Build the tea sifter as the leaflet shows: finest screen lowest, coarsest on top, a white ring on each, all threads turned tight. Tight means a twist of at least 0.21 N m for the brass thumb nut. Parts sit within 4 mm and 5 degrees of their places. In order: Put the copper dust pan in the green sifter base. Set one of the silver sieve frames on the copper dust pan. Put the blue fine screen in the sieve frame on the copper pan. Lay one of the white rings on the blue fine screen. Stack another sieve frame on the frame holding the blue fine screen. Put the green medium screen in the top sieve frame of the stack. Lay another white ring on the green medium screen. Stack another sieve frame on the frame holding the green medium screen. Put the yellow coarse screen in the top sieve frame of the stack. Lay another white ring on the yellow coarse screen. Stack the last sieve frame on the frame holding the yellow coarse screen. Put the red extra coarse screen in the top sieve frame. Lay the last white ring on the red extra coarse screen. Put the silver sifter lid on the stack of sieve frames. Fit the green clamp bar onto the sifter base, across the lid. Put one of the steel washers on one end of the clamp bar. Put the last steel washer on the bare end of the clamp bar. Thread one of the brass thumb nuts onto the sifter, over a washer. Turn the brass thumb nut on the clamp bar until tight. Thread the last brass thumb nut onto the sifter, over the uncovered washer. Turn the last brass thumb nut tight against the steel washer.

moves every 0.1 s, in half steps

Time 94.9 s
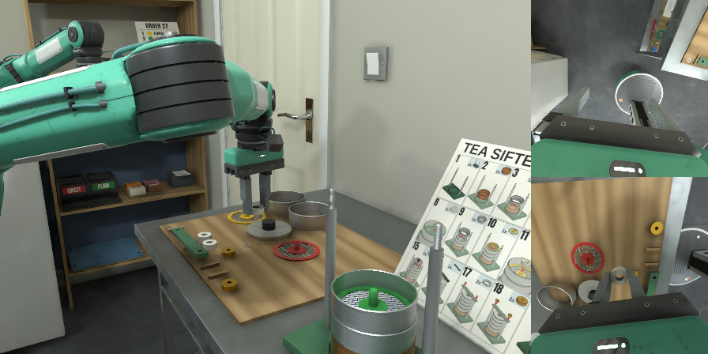C516 R495581456500600500418500443030e476515366 L381546560500600500551500414110e305519604

R542438414500516500500
R540438414500516500500
R540438416498514499500
R540438416498514499500e473492452
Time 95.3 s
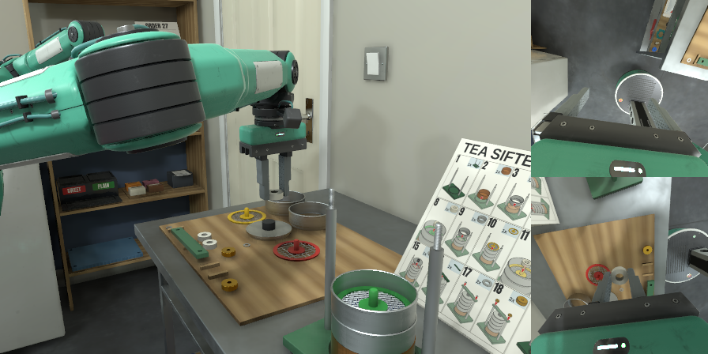C516 R504568438500600500412500452030e469514352 L381546560500600500551500414110e305519604

R540438414500514500500e471490456
R540438414500514500500
R540440414498516499500
R540444414498516499500
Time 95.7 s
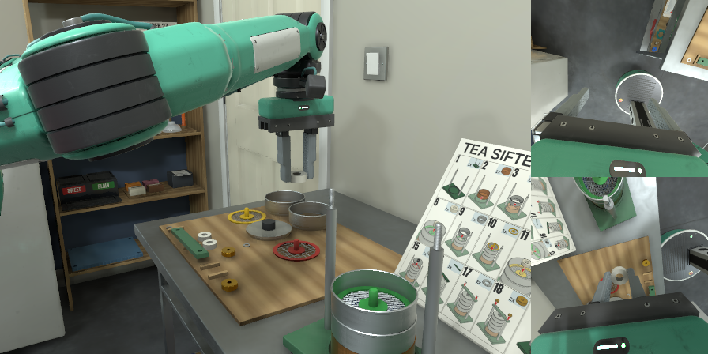C516 R512556420500600500407500462030e463513342 L381546560500600500551500414110e305519604

R543450411500516500500
R544460409500514500500
R546474403498514499500
R546486401498516499500
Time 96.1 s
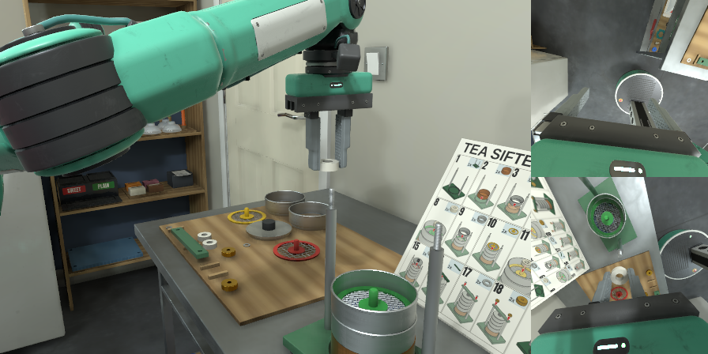C516 R522547400500600500404500473030e459515336 L382546560500600500551500414110e305519604

R546500401500516500500e487506481
R544516407500516500500
R534548429499512498500
R524580453
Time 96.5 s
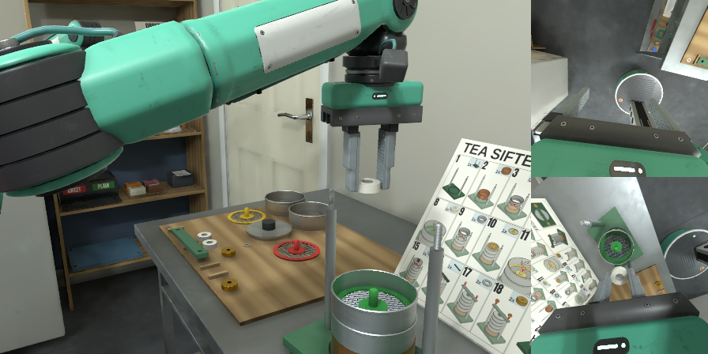C516 R531552381500600501401500483030e456518332 L382546560500600500551500414110e305519604

R511598476
R502600492
R498590501500500500500
R497572503
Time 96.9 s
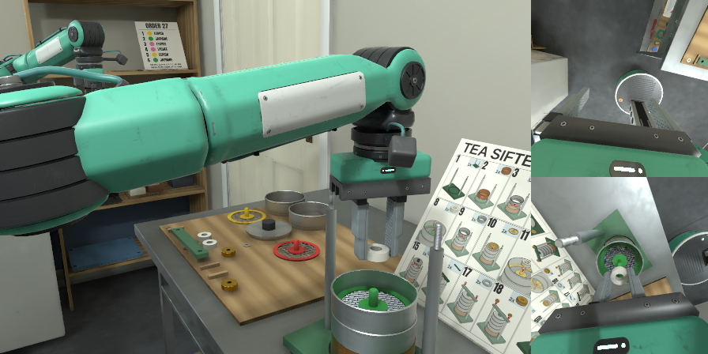C516 R533572378500600500401500484030e454525329 L382546560500600500551500414110e305519604

R498552501
R498532499
R498514499
hold
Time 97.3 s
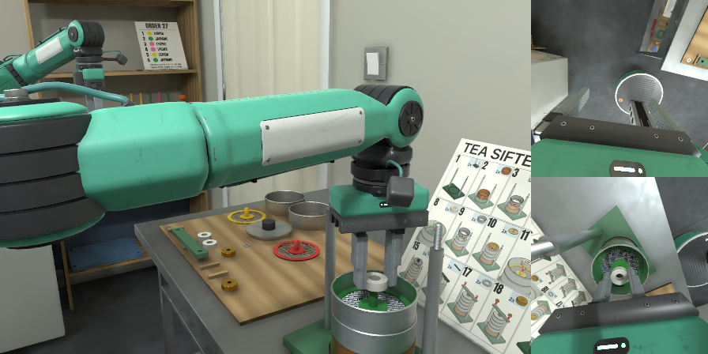C516 R533581378500600500401500484030e454527329 L382546560500600500551500414110e305519604

hold
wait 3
R497496503
hold
hold
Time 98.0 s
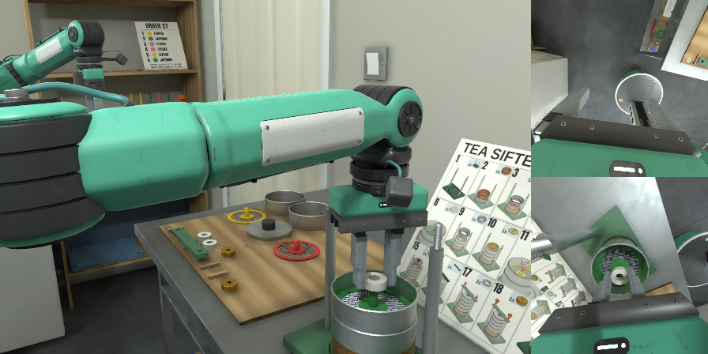C516 R533581379500600500401500484030e454527329 L382546560500600500551500414110e305519604

hold
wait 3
R496500499e501492502
R497504497
R497506497
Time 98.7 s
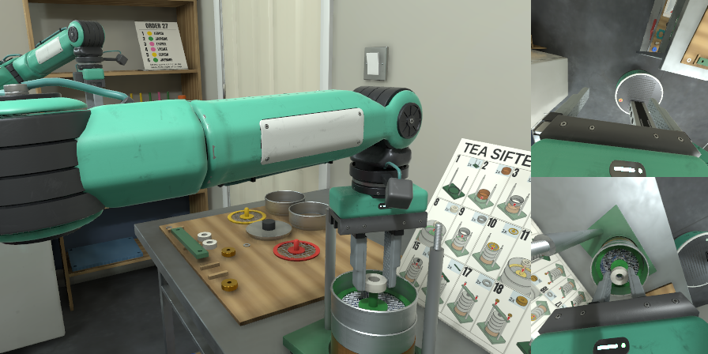C516 R533581378500600500401500484030e454526329 L382546560500600500551500414110e305519604

R497510497
R498510499
R498510501
R498510501
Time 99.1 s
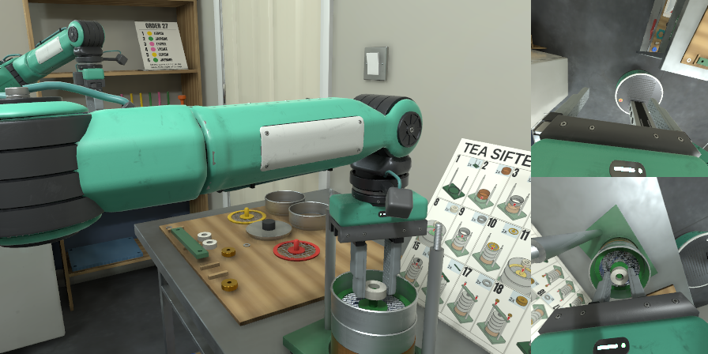C516 R533584378500600500401500484030e454526329 L382546560500600500551500414110e305519604

R498508501
R498508499
R498510499
R498510499
